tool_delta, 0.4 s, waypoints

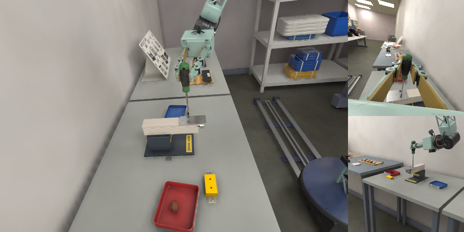R 10 267 603, -31 20 -93, -95 0 31, 32. Camera 570, -7 58 81, 99 11 0

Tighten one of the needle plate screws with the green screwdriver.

R492500501500501500498
